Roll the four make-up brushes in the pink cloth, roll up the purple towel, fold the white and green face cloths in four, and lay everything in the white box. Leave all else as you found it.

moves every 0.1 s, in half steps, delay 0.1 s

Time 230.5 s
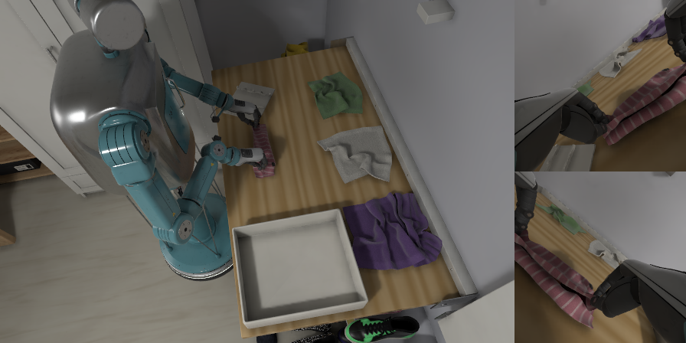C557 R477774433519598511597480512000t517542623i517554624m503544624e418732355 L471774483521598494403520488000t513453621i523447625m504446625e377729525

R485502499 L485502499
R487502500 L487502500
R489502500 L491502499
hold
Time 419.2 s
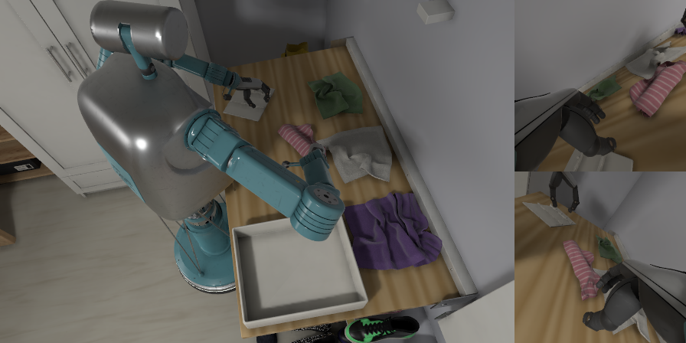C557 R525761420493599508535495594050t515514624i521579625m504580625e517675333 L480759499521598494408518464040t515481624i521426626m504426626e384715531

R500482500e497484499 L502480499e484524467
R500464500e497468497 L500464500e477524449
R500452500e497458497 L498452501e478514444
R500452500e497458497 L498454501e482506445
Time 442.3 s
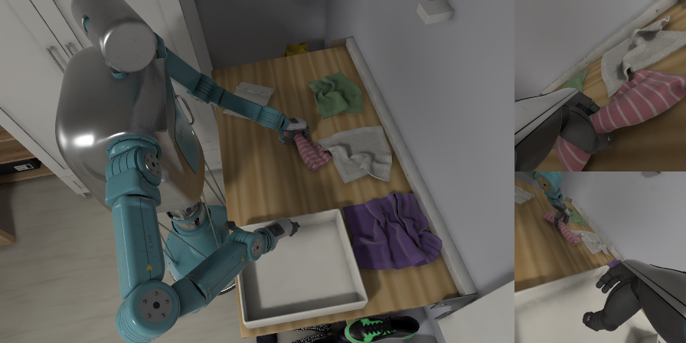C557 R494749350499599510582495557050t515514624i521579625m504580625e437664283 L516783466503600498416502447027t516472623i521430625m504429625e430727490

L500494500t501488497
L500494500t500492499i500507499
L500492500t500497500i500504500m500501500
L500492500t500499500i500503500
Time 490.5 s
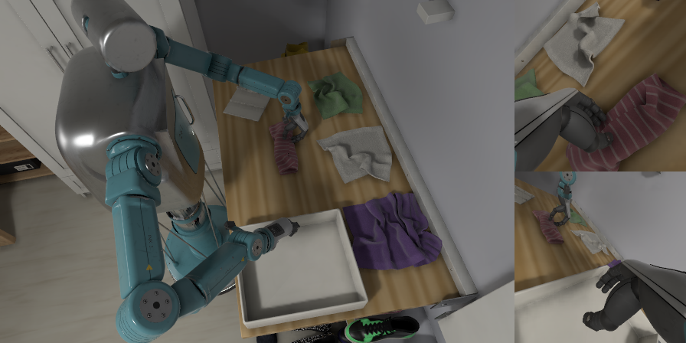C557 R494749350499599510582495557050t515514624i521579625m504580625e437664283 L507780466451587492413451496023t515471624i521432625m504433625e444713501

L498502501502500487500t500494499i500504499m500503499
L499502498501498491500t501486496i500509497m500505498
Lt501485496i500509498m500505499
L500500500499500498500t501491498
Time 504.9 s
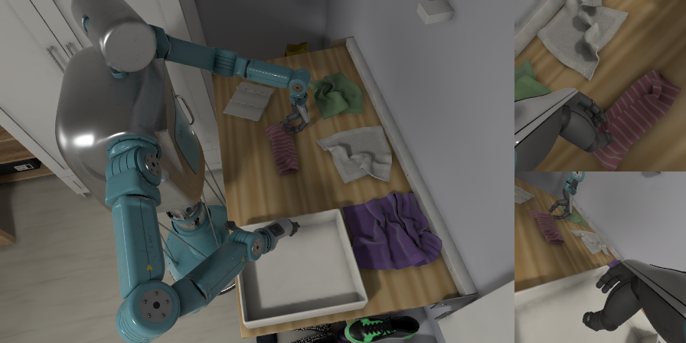C557 R494749350499599510582495557050t515514624i521579625m504580625e437664283 L507772472434575491425434498025t515473624i521433625m504433625e452707498

L490508501
L492508501
L492506501
L491504499
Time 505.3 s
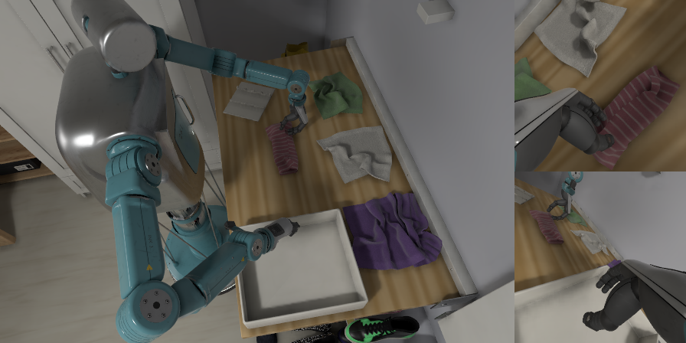C557 R494749350499599510582495557050t515514624i521579625m504580625e437664283 L505774472433574491426433498028t515475624i521432625m504432625e451708499

L491502499
L493500498
L496500499
hold
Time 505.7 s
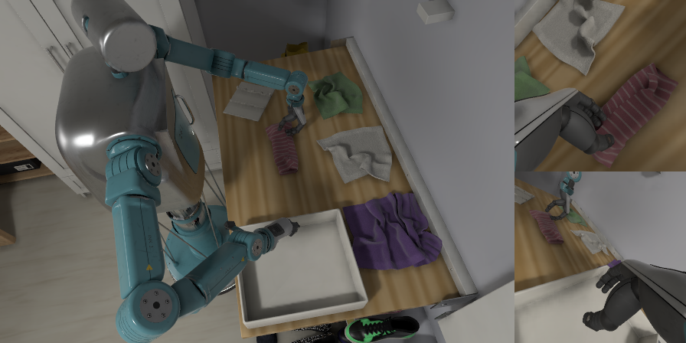C557 R494748350499599510582495557050t515514624i521579625m504580625e437664283 L503774472433574491426433498028t515475624i521432625m504432625e450709500

hold
hold
hold
hold
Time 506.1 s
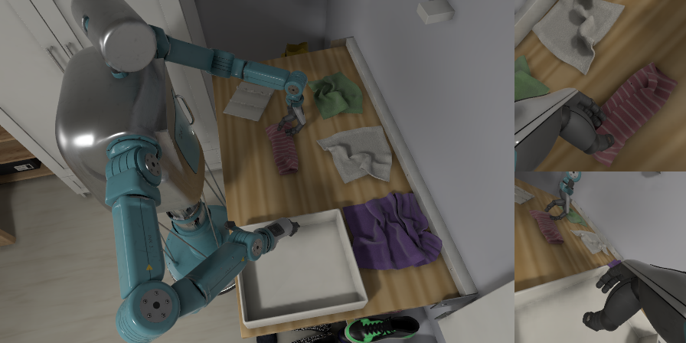C557 R494749350499599510582495557050t515514624i521579625m504580625e437664283 L503774472433574491426433498028t515475624i521432625m504432625e450709500

hold
hold
hold
hold
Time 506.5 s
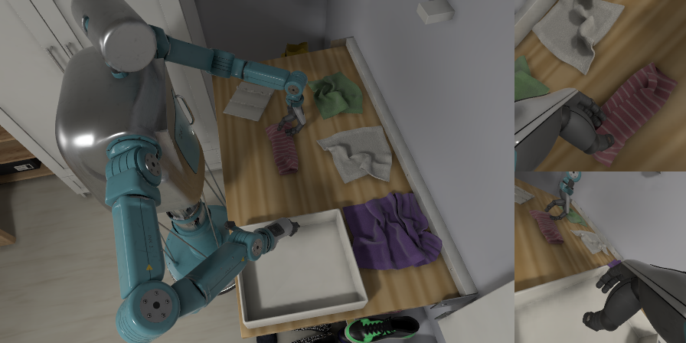C557 R494749350499599510582495557050t515514624i521579625m504580625e437664283 L503774472433574491426433498028t515475624i521432625m504432625e450709500

hold
hold
hold
hold
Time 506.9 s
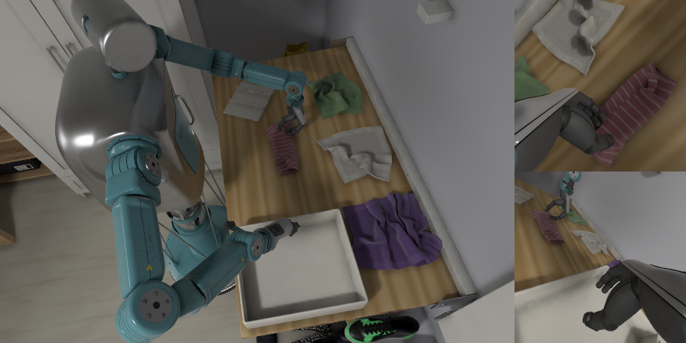C557 R494749350499599510582495557050t515514624i521579625m504580625e437664283 L503774472433574491426433498028t515475624i521432625m504432625e450709500

hold
hold
hold
hold
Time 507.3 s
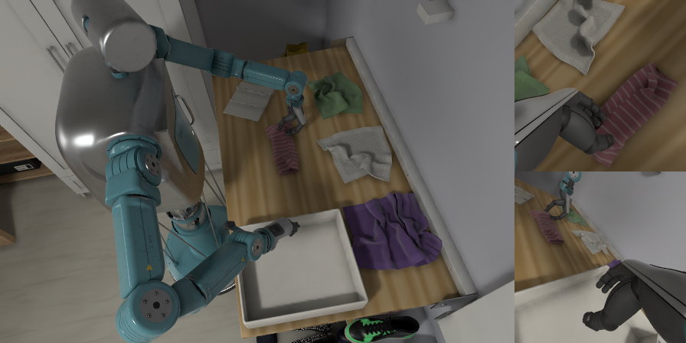C557 R494748350499599510582495557050t515514624i521579625m504580625e437664283 L503774472433574491426433498028t515475624i521432625m504432625e450709500

hold
hold
hold
hold
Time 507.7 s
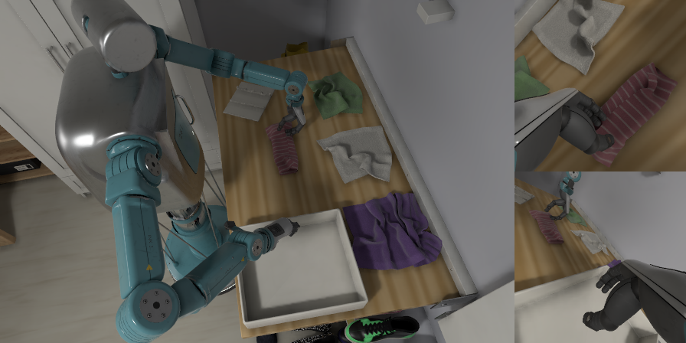C557 R494749350499599510582495557050t515514624i521579625m504580625e437664283 L503774472433574491426433498028t515475624i521432625m504432625e450709500

hold
hold
hold
hold
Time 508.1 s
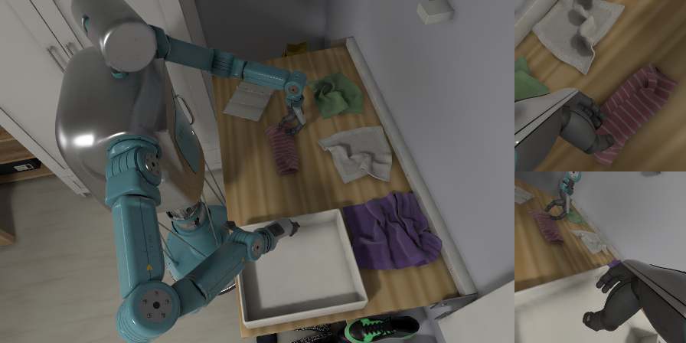C557 R494749350499599510582495557050t515514624i521579625m504580625e437664283 L503774472433574491426433498028t515475624i521432625m504432625e450709500

hold
hold
hold
hold
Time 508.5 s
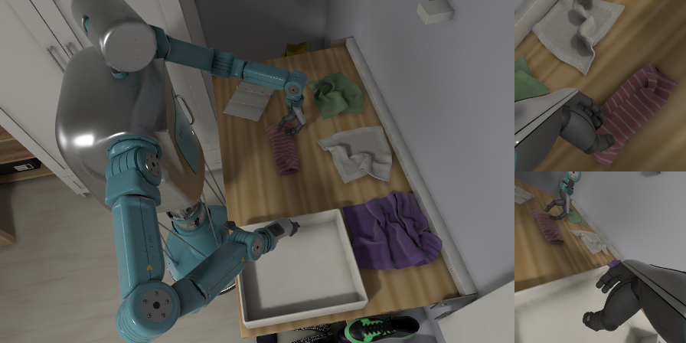C557 R494748350499599510582495557050t515514624i521579625m504580625e437664283 L503774472433574491426433498028t515475624i521432625m504432625e450709500

hold
hold
hold
hold
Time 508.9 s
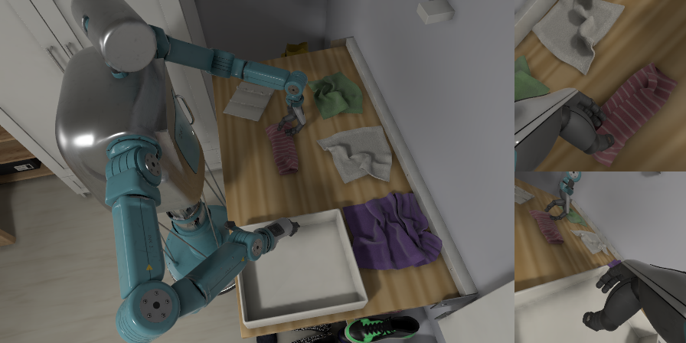C557 R494749350499599510582495557050t515514624i521579625m504580625e437664283 L503774472433574491426433498028t515475624i521432625m504432625e450709500

hold
hold
hold
hold
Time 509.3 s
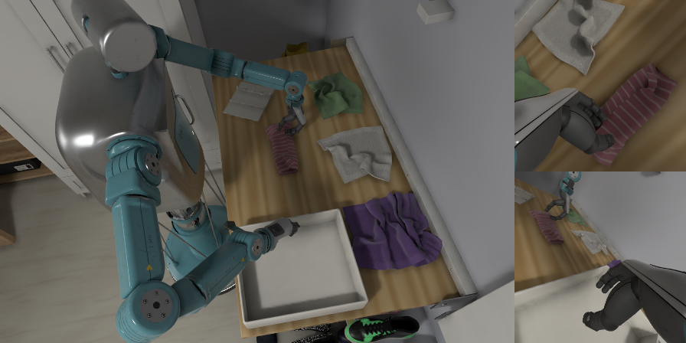C557 R494749350499599510582495557050t515514624i521579625m504580625e437664283 L503774472433574491426433498028t515475624i521432625m504432625e450709500

hold
hold
hold
hold
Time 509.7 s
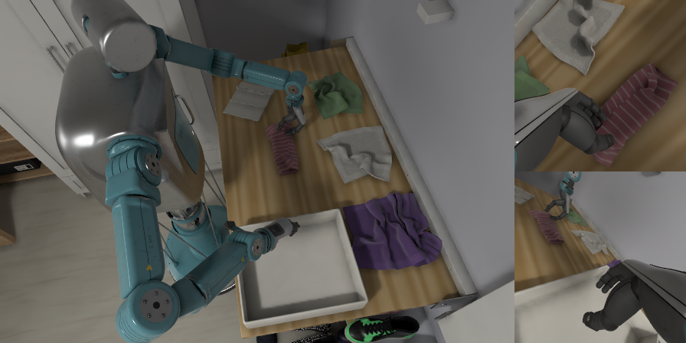C557 R494748350499599510582495557050t515514624i521579625m504580625e437664283 L503774472433574491426433498028t515475624i521432625m504432625e450709500

hold
hold
hold
hold
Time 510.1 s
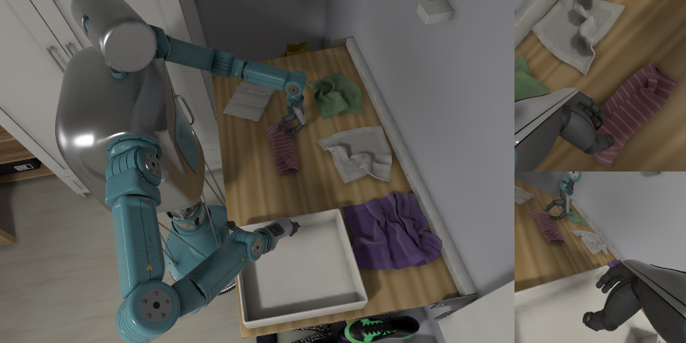C557 R494748350499599510582495557050t515514624i521579625m504580625e437664283 L503774472433574491426433498028t515475624i521432625m504432625e450709500

hold
hold
hold
hold
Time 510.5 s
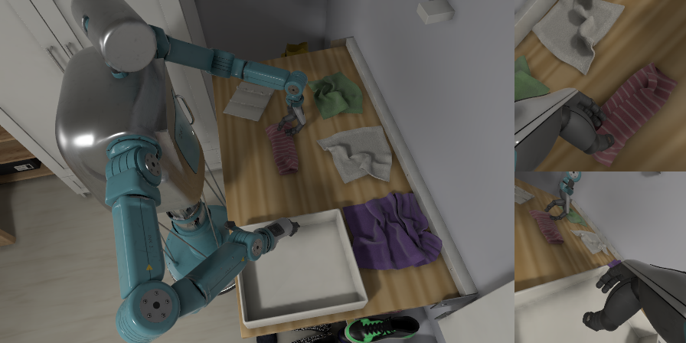C557 R494749350499599510582495557050t515514624i521579625m504580625e437664283 L503774472433574491426433498028t515475624i521432625m504432625e450709500

hold
hold
L501500502
L503500503
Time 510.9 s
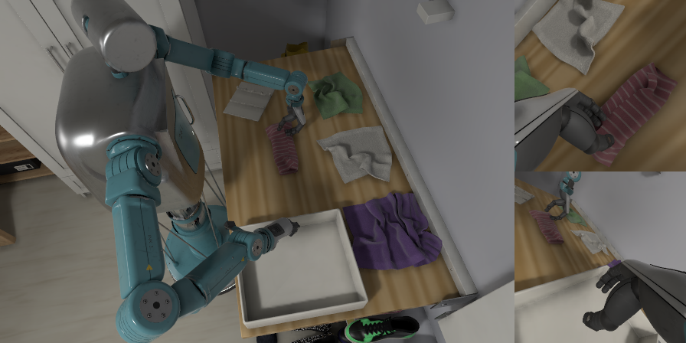C557 R494748350499599510582495557050t515514624i521579625m504580625e437664283 L503774472433574491426433498028t515475624i521432625m504432625e450709500

L504502505
L504504505
L504504505
L504504505
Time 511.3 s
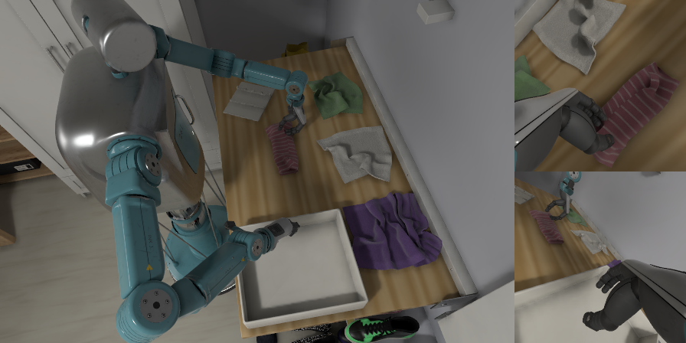C557 R494749350499599510582495557050t515514624i521579625m504580625e437664283 L504774473433574491426433498028t515475624i521432625m504432625e451708499

L501508504
L499510503
L496508501
L496504501
